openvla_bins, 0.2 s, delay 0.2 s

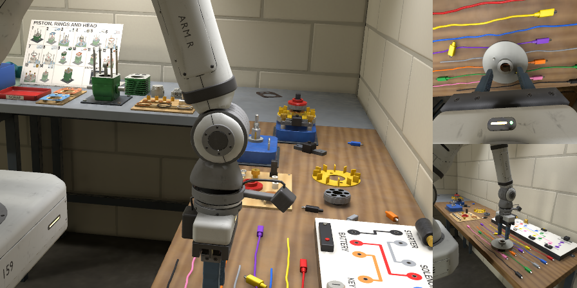R -3 199 782, -4 96 28, -14 28 -95, 54. Base. Camera 473, 4 -96 -28

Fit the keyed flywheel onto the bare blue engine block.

128 137 130 128 126 127 124 128 128 128
